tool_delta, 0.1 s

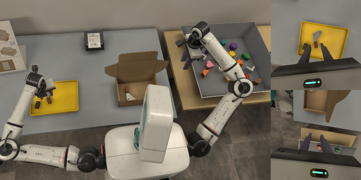R 339 1004 683, 0 100 0, -15 0 99, 40. L -392 1167 550, -10 98 19, 90 0 44, 43. Base. Camera 1250, 7 89 46, 100 -8 0

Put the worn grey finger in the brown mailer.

R500500500 L495500521 B500500500
